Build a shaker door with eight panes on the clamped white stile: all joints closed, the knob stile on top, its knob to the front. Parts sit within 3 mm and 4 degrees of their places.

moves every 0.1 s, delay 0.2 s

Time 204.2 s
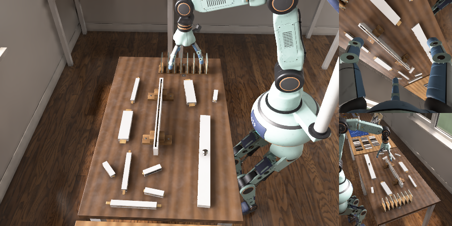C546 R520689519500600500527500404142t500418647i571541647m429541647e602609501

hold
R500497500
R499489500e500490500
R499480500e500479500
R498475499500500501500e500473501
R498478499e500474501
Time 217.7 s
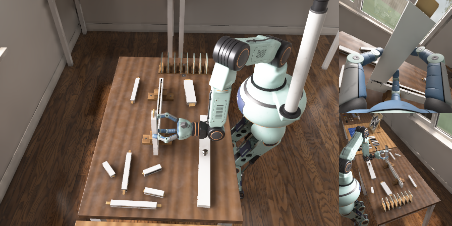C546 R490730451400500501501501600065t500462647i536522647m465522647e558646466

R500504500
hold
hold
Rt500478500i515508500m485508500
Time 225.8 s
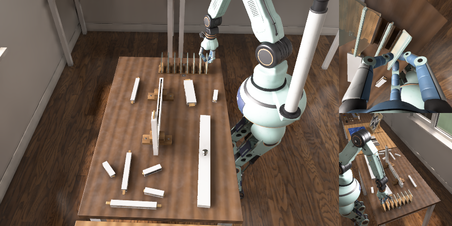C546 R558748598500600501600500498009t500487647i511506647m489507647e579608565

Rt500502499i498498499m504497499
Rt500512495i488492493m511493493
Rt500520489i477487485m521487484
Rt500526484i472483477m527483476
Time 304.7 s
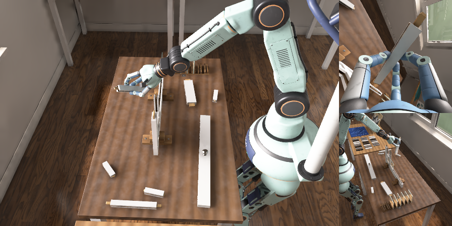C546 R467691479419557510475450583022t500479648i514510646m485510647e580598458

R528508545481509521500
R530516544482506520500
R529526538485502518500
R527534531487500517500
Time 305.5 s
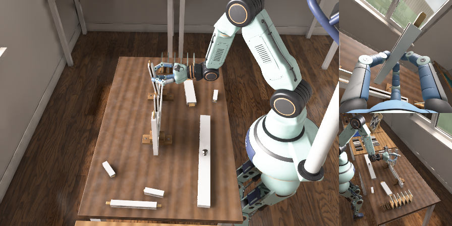C546 R489708509401511502502496600022t500479648i514510646m485510647e564618491

R505524501494498507500
R501518500
R500511500
hold
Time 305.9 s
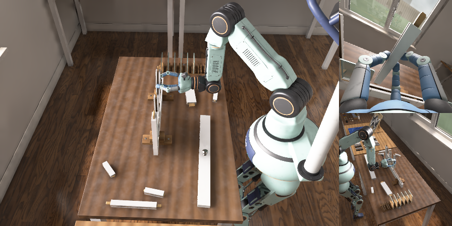C546 R492719510400500499499507600022t500479648i514510646m485510647e556634501

hold
hold
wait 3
R500500499501501499500
R500500496501501497500
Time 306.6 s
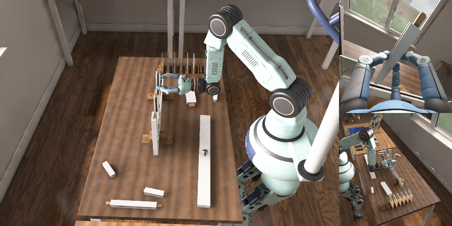C546 R492720510400500499499507600022t500479648i514510646m485510647e556634502

R500501495
R500502494
R500502494
R500502495501500500500
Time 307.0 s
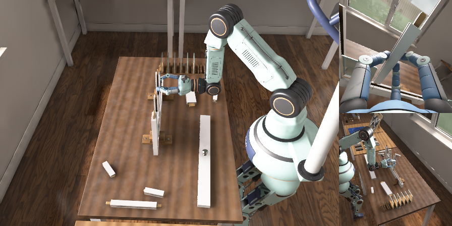C546 R492720508400503500501506600022t500479648i514510646m485510647e556633500

R500502495503500500500
R500501494504500500500
R500501495503500500500
R499501495502500500500
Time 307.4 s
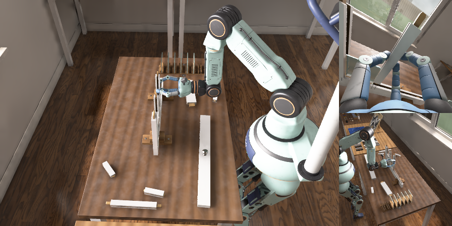C546 R492721506400503501501502600022t500479648i514510646m485510647e554634499

R500502497502500500500
R500504499
R500505501
R500505501
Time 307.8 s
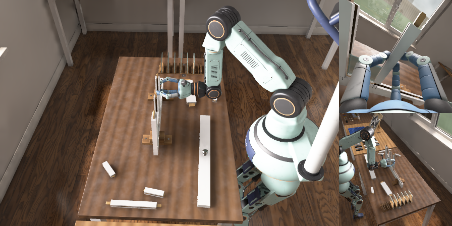C546 R492722505400503501501499600022t500479648i514510646m485510647e553635498

R500505501
R500505500
R500505500
R500505500
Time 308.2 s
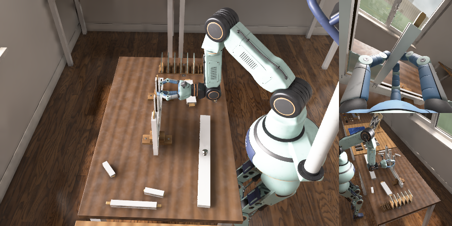C546 R492724505400503501501499600022t500479648i514510646m485510647e552637499

R500505500
R500505500
R500504500
hold
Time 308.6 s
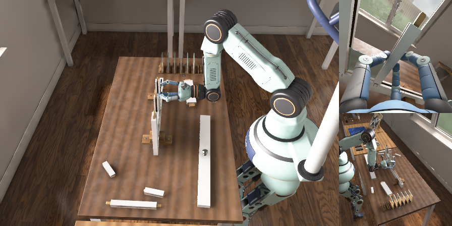C546 R492727505400503501501499600022t500479648i514510646m485510647e551639500

hold
Rt500488500i507504500m493504500
R500501500t500492498i506504499m494504499
Rt500493497i506504499
Rt500489498i508504499m493504499
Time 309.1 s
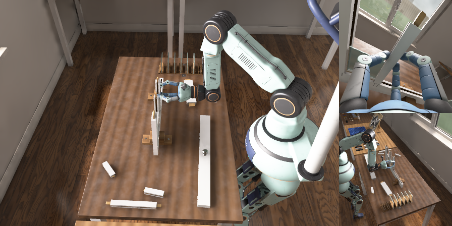C546 R492727505400503501501499600031t500472647i518512646m482512647e551640500

Rt500487500i510505501m491504500
Rt500491501i512505501m490504500
Rt500497501i509504501m490505500
hold
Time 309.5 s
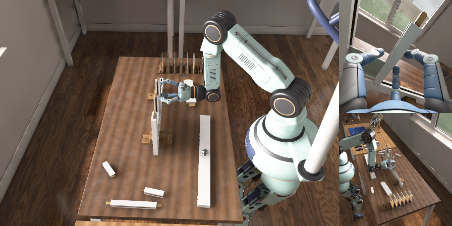C546 R492727505400503501501499600054t500460646i528517646m473517646e551640500

Ri503501501
hold
hold
hold
hold
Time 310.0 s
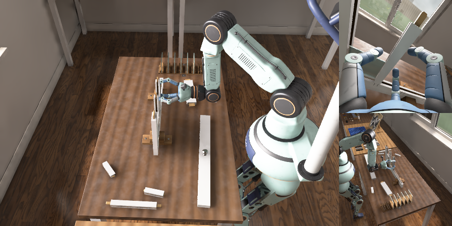C546 R492727505400503501501499600063t500460646i534520647m466520646e551640500

R506500500t500502500i496498499m502498500
R512500500t500506499i492495498m507495499
R518500501t500502500i497498499m502498500
R521499501500500499500i502501501m499501501
R520496499504499497500t500498501m497502501
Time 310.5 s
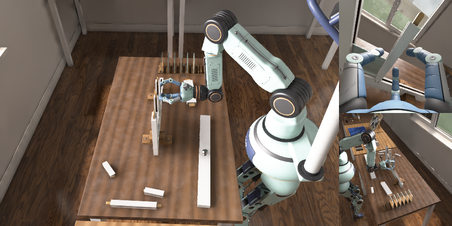C546 R496727505400503501501499600053t500464646i529516646m470517646e553640503

R515493496510497494500
R512489492516494490500i501501500
R510484489520492488500
R507478484522490489500
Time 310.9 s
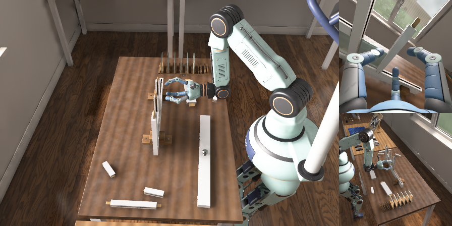C546 R504724503401512498496485599059t500462647i533519647m468519647e560631503

R504474480524487490500
R500470478524486490500
R496467475523486489500
R493467470521487486500
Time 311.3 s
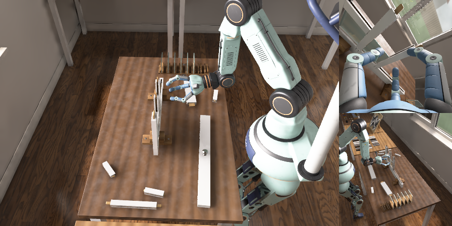C546 R506713494406532487472451583059t500462647i533519647m468519647e571611489

R492469466519490484500
R496477462513498481500
R502485459508505478500
R507494454503510478500
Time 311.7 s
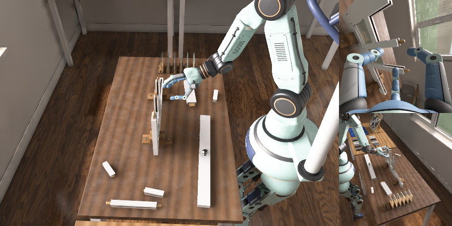C546 R504702478419558489451443566059t500462647i533519647m468519647e591594462

R511503449500512480500
R512510446499509482500
R511514448498504486500
R507513460497502490500
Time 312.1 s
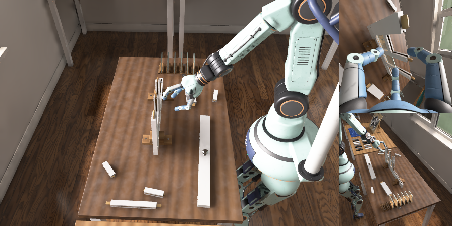C546 R509703459435576500447455572059t500462647i533519647m468519647e605590451

R503512475497502494500
R501511484498502496500
R500510485498502497500
R499509484498502497500
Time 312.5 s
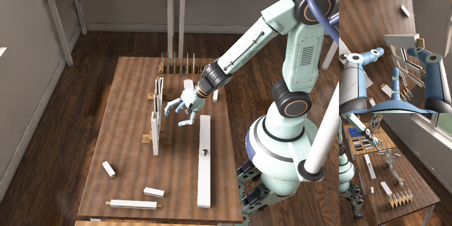C546 R511708447444583499445464576059t500462647i533519647m468519647e603591451

R499508485498502497500
R500508485498502497500
R496512480495508494500
R489520471491517491500
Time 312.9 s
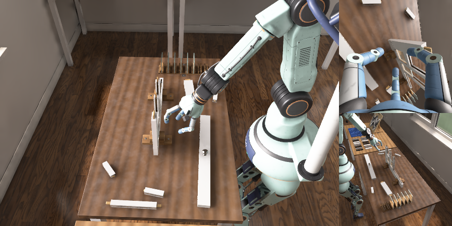C546 R511711440448586498446469579059t500462647i533519647m468519647e599592450

R484528464488524489500
R480531463488527488500
R478533463490525488500
R476536461492522487500
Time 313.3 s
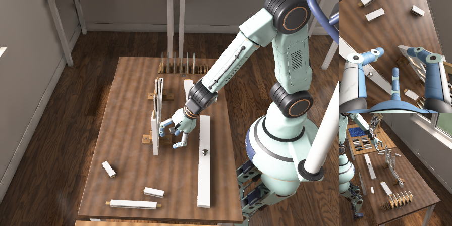C546 R505722426463593499472489595059t500462647i533519647m468519647e581597443

R474540461495520487500
R474543463496519487500
R478544468497517486500
R483541476498515486500
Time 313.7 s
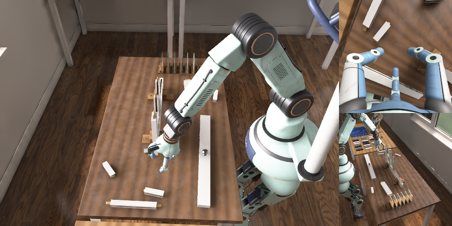C546 R494742407485599501506500600059t500462647i533519647m468519647e559613431

R489535485499511489500
R495526493499506494500
R498516498499503498500
hold
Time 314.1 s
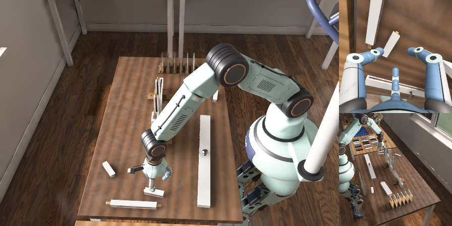C546 R490755402500600501520499598059t500462647i533519647m468519647e545630425

hold
R500500500
R500500500
Rt500497500i493496502m506496502
Ri494497502
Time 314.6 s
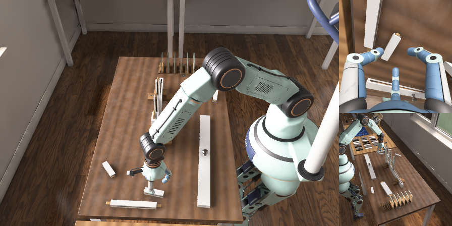C546 R490756401500600501521500598059t500462647i533519647m468519647e544631425

Rt500497500i494496502m506496502
Ri494496502m506497502
Ri494496502m506497502
Ri493496501m507496501
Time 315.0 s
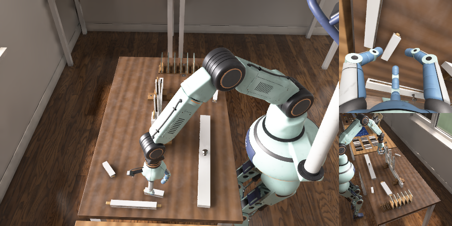C546 R490756402500600500521500598052t500459647i527516649m473515649e545631425

Ri490495499m509495499
Ri489494498m510494498
Ri489494497m511494497
Ri491495497m510494497
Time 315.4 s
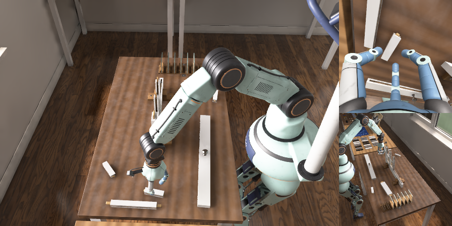C546 R490756402500600500521500598039t500459647i518510650m482511650e545631425

hold
hold
hold
R500508500
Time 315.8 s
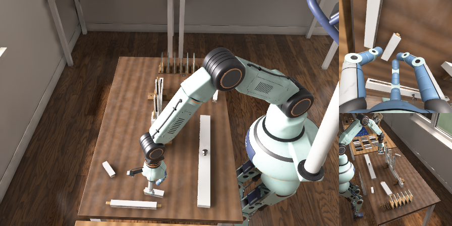C546 R490756402500600500521500598024t500459647i508505647m492505647e545631425

R499516501
R499519501
R500517500
R501514500
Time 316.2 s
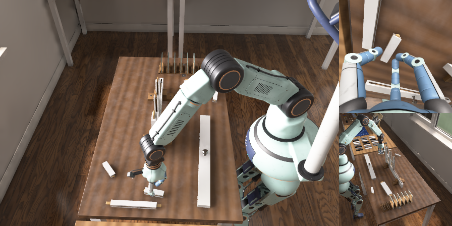C546 R490760402500600501521500598023t500459647i508505647m493504647e542635424

R500510500
R499506498
R499502495
hold
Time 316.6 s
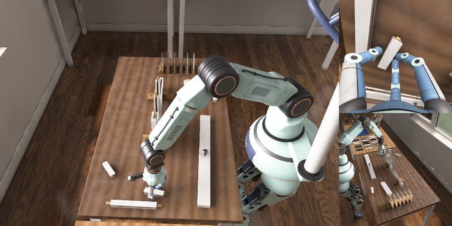C546 R490766402500600501521500598023t500459647i508505647m493504647e541638423

hold
hold
Rt500514501
hold
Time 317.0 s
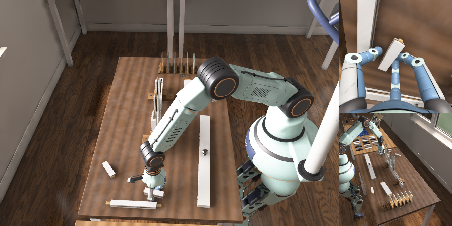C546 R490766400500600501521500598023t500459647i508505647m493504647e541638423

Rt500514500
Rt500508499
Rt500511497i499498499m501499499
Rt500513495i498496499m501497499
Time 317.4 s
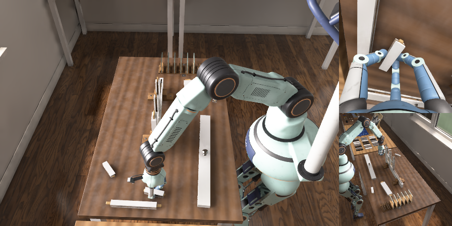C546 R490766400500600500521500598015t500472648i508506647m493505647e541638423

Rt500515494i497494498m502495498
Rt500516492i497491497m502493497
Ri496489496m502490497
Rt500516493i496487495m503488496
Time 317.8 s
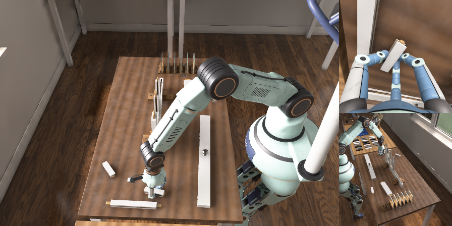C546 R490766400500600500521500598014t500475647i507507648m493507647e541638423

hold
hold
R500491500
R500482500500499500500
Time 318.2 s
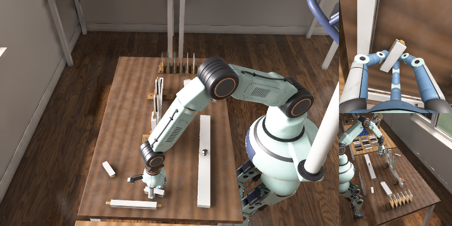C546 R490766400500600500521500598013t500475646i507506647m493506647e541638423

R501482501500494503500
R501487503500489506500
R502489506500482508500
R504491508500477510500
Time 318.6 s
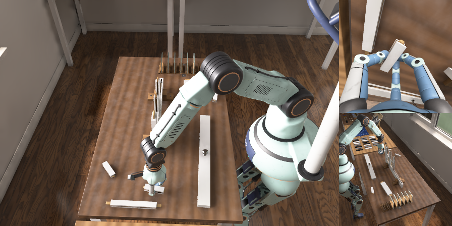C546 R490759401495600500513500599013t500475646i507506647m493506647e544632424

R506491511500474512500
R507492515500474513500
R508492519501474513500
R510492522501473513500
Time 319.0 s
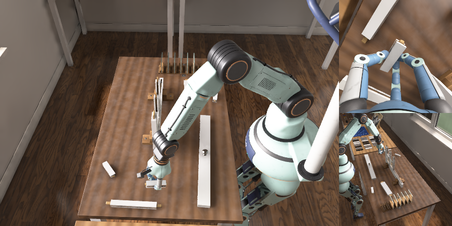C546 R492756406478598495475499597013t500475646i507506647m493506647e549623428

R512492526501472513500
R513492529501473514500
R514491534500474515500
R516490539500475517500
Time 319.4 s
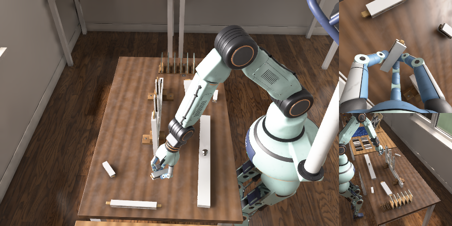C546 R497751418461590482436487576013t500475646i507506647m493506647e554616437

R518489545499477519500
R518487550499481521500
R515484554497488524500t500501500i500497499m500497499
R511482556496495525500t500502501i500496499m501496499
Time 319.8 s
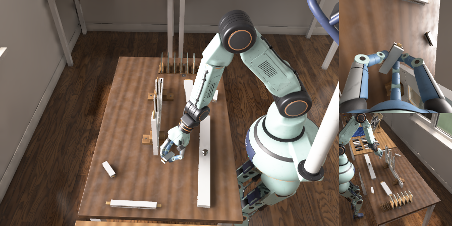C546 R503746435447578468422469555013t500475646i507506647m493506647e555613454

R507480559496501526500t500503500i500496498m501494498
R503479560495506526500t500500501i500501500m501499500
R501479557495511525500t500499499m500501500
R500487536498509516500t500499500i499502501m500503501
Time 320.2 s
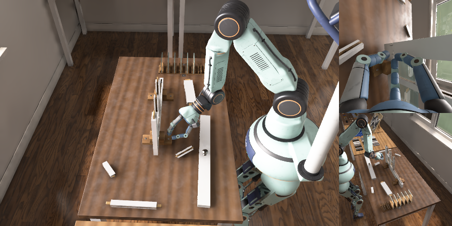C546 R506737460422551463438446557009t500477647i508502646m493501646e556619478

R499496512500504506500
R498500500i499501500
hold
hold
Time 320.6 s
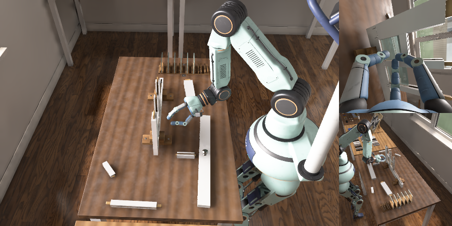C546 R505733469413538469451439563011t500476647i507504647m492504647e556623486

R500503501504499498500t500505500i504503500m496503500
R499506502509499495500t500495500i519511500m482511500
R498509502515499490500t500490500i521512500m480512500
R498512502520499486500
